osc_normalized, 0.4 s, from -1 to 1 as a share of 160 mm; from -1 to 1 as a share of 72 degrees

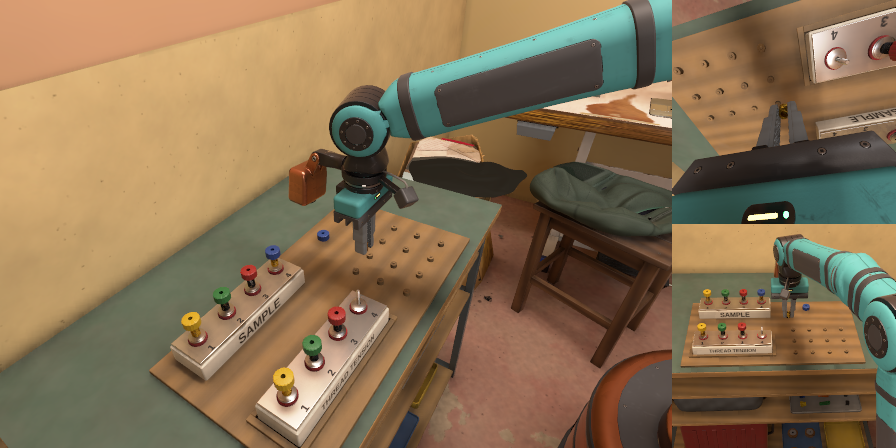R 781 -1 833, 0 0 -100, 28 96 0, 12. Camera 646 530 1279, 27 -76 -59, -95 -30 -4

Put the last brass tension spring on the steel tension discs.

[-0.058, 0.400, 0.018, 0.000, 0.000, 0.000, 0.84]
